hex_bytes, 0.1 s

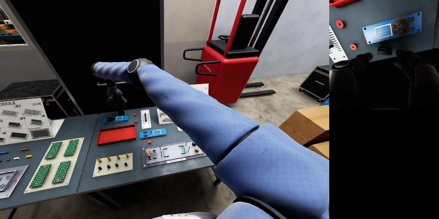R -383 679 761, 0 100 0, -99 0 11, 61, tips 0 -42 177, 15 41 179, -15 41 178. Base. Head -12 43. Camera 776, 0 69 73, 100 0 0

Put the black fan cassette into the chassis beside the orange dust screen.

7FC7FF8467FE8017F099F800800800800800800800800800800800800800800
